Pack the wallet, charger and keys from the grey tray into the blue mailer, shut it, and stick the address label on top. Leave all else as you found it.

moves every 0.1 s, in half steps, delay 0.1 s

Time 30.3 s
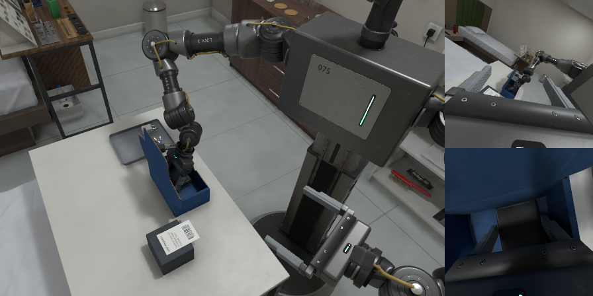C547 R465750437464591478447500585089e458644495 L537631328426507567564474572110e647650295

R500514500
R500508500500500500514
hold
hold
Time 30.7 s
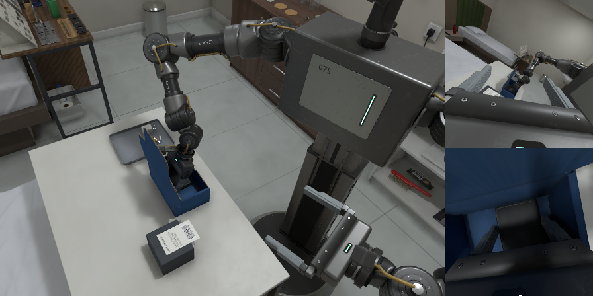C547 R465753437464590477447500585090e458646494 L537631328426507567564474572110e647650295

hold
R502496501
R502486501
R504472502
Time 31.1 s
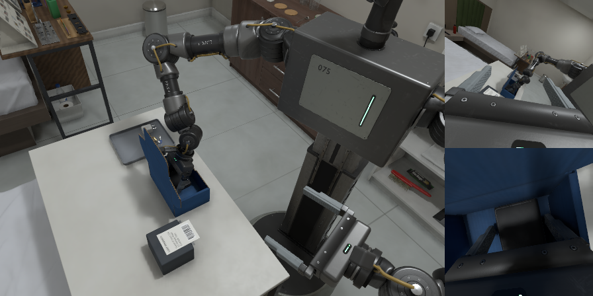C547 R465753437464591478447500585103e458646494 L537631328426507567564474572110e647650295

R505446503
R506422506500500500460
R505404512500500500460
R502404526499502502460e501440537
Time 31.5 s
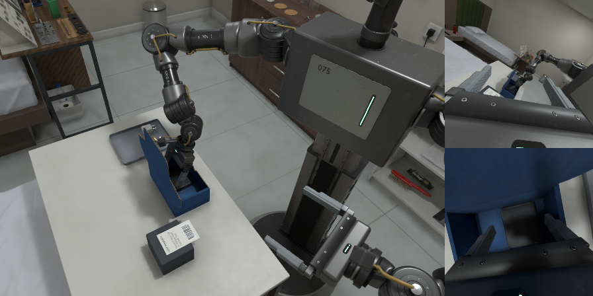C547 R466740438464591477447500585098e458640497 L537631328427507567564474572110e647650295

R495430556496504507460e523460585
R485464587493504512473e556478637
R477490608493504512500
R469498610493504512500
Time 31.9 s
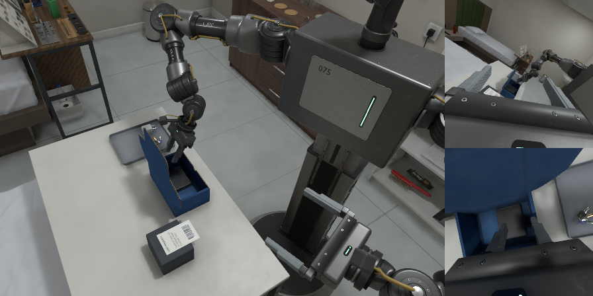C547 R464728450459588475449500586049e463632515 L537631328427507568564474572110e647651295

R462504609494504511500
R458508604494504511500
R456512599494502511500
R455516601495502509500e533468536
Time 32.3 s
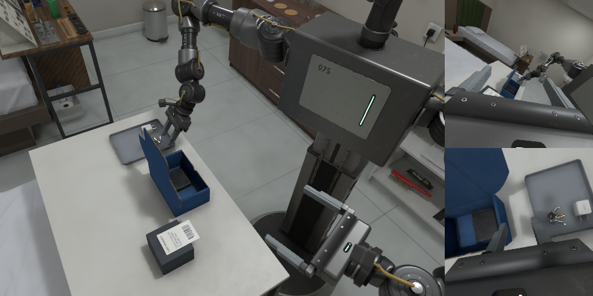C547 R457729473452584473451500587049e479627538 L537631328427507567564474572110e647650295

R454520600496502507500
R453522602497502505500
R453524597497502505500
R452524594
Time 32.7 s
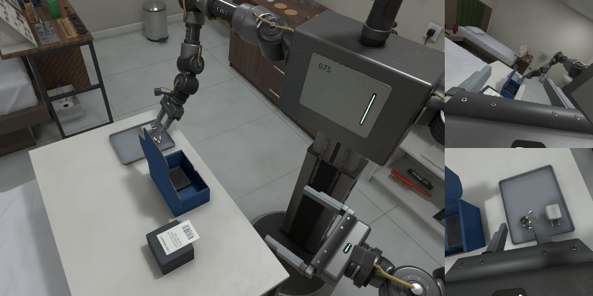C547 R447733493448581472452500588049e485622544 L537631328426507567564474572110e648650295

R455524585498502504500e488500489 Le501500498
R460522576e483506484
R472518557e487508491
R479510534e492508494
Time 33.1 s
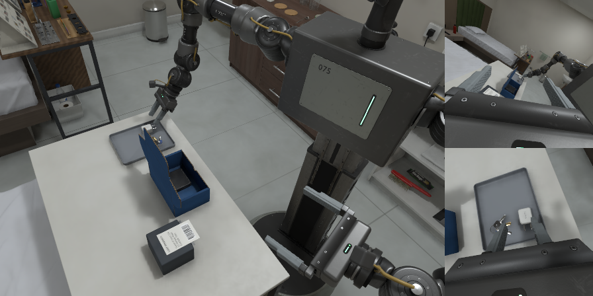C547 R438738511446579471453500588049e483622543 L537631328427507567564474572110e648650295

R492504516e493506496
hold
hold
hold
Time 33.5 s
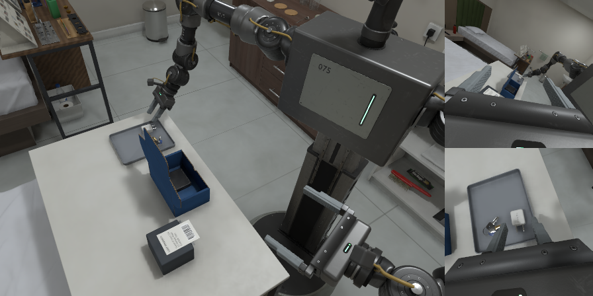C547 R436739514446579471453500588049e482622542 L537631328427507567564474572110e648650295

hold
hold
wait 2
R496510495499496502508
R490522490499490502500
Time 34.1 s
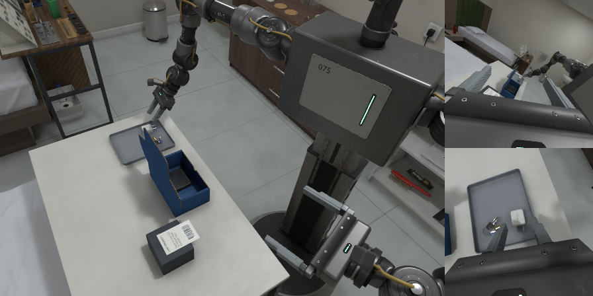C547 R436739514446579471453500588049e482622542 L537631328426507567564474572110e648650295

R482538483500484500500
R475548482500484500500
R479546484500488500500
R485534490
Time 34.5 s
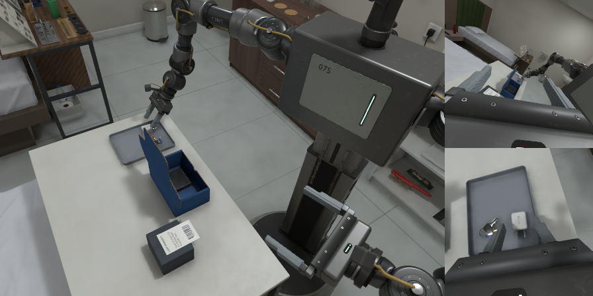C547 R432746511448579466445500584057e478630537 L537631328426507567564474572110e648650295

R492518494
hold
hold
R500500500
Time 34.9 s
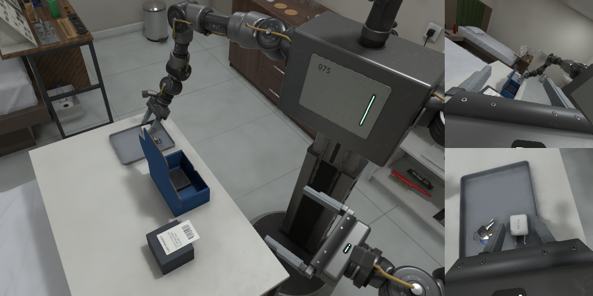C547 R430751509449579465443500582057e475635533 L537631328426507567564474572110e648650295

hold
R500500500500500500460
R500500500500500500460
R500498500500500500460
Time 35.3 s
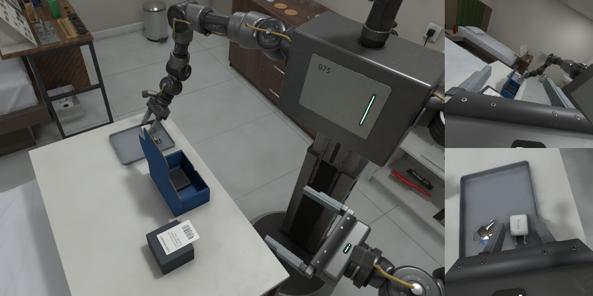C547 R430751509449579465443500582054e475635533 L537631328426507567564474572110e648650295

R500498500500500500468
hold
hold
R502492501
R504480502
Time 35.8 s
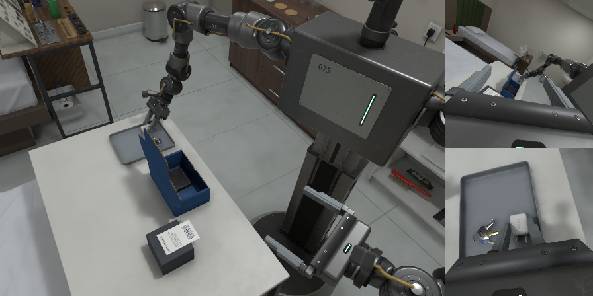C547 R430751509449579465443500582035e475635533 L537631328426507567564474572110e648650295

R508456498
R515430492
R526420473
R536428440
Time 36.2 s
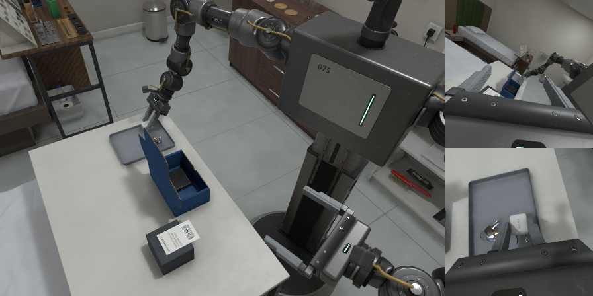C547 R432743509449579465444500583035e479627539 L537631328427507567564474572110e648650295

R542446413
R543460403500502500500
R543472398
R540478395
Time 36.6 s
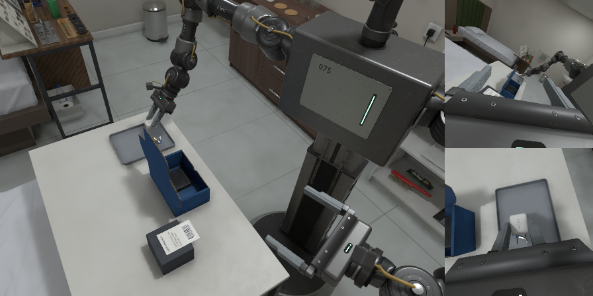C547 R440730494449579466444499583035e484619544 L537631328426507567564474572110e648650295

R539482394498502499500
R539488394
R539494392
R535500392500502500500
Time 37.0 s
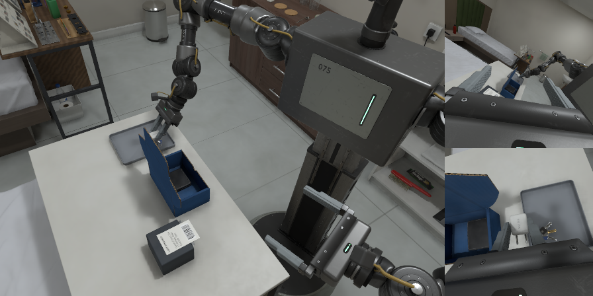C547 R448727471448579466445500584035e480623539 L537631328426507567564474572110e648650295

R532502393
R530506401500502500500
R525506418
R517504443500502500500
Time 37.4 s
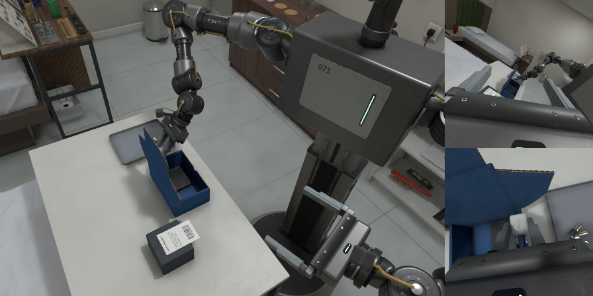C547 R455727450448579467446500584035e471635527 L537631328426507567564474572110e648650295

R510502469
hold
hold
hold
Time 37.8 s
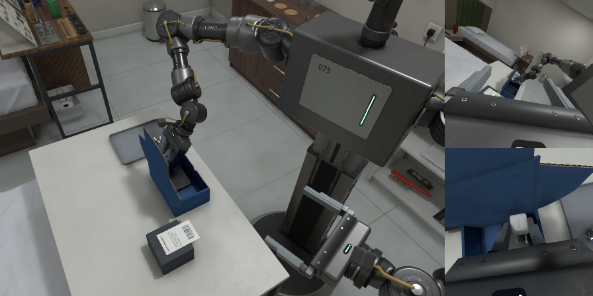C547 R458728441448579467447500585035e467639520 L537631328426507567564474572110e648650295

hold
hold
hold
hold
R500510500
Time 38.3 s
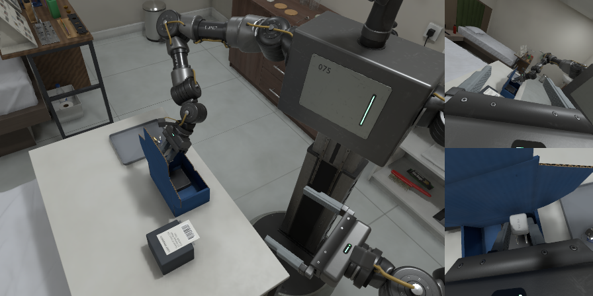C547 R458728442448579467447500585035e467639520 L537631328426507567564474572110e648650295

R498522499
R496544495
R494560494
R493564496
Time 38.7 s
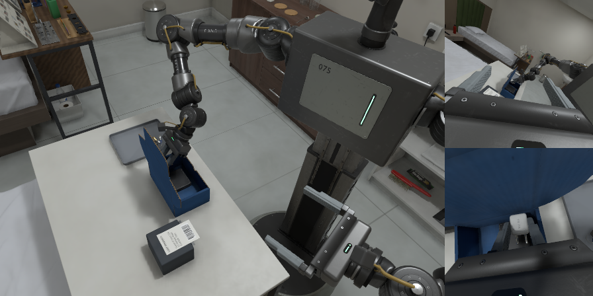C547 R457734441448579467447500585035e467642518 L537631328426507567564474572110e648650295

R495558497
R497544496
R498528499
R498514499
